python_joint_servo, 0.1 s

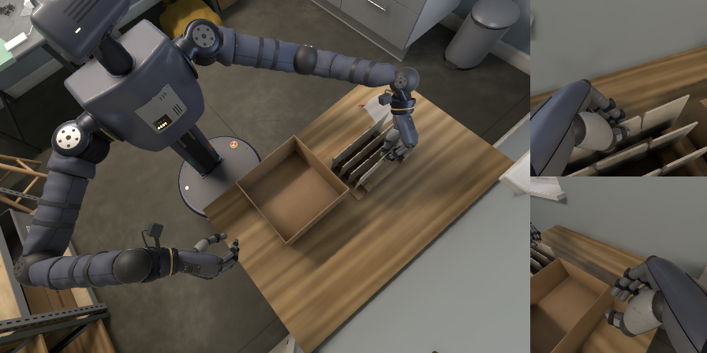R joints 77 58 -67 110 92 -50 50, 536 -117 266, -15 65 -74, 97 23 0, 18, tips 15 30 124, 21 63 125, 4 63 125, -12 64 122, -28 66 109. L joints 55 45 -24 53 85 -73 -11, 666 401 141, -4 -51 -86, -99 13 -3, 0, tips 16 -39 125, 21 -53 126, 5 -52 125, -13 -50 122, -27 -49 109. Torso joints 595. Base. Camera 716 -26 924, -34 14 -93, 69 71 -14
right.servo_j([1.339, 1.016, -1.163, 1.917, 1.610, -0.877, 0.877])
right.gripper.move(0.018)
right.move_thumb(0.015, 0.030, 0.124)
right.move_index(0.021, 0.063, 0.125)
right.move_middle(0.004, 0.063, 0.125)
right.move_ring(-0.012, 0.064, 0.122)
right.move_little(-0.028, 0.066, 0.109)
left.servo_j([0.963, 0.784, -0.426, 0.920, 1.477, -1.271, -0.185])
left.gripper.move(0.000)
left.move_thumb(0.016, -0.039, 0.125)
left.move_index(0.021, -0.053, 0.126)
left.move_middle(0.005, -0.052, 0.125)
left.move_ring(-0.013, -0.050, 0.122)
left.move_little(-0.027, -0.049, 0.109)
torso.move(0.595)
base.move(0.000, 0.000, 0.000)

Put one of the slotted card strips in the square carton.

right.move_index(0.021, 0.064, 0.125)
right.move_middle(0.004, 0.064, 0.125)
right.move_ring(-0.012, 0.063, 0.122)
left.servo_j([0.976, 0.788, -0.427, 0.927, 1.474, -1.283, -0.171])
left.move_thumb(0.016, -0.048, 0.122)
left.move_index(0.021, -0.047, 0.124)
left.move_middle(0.005, -0.051, 0.125)
left.move_ring(-0.012, -0.048, 0.122)
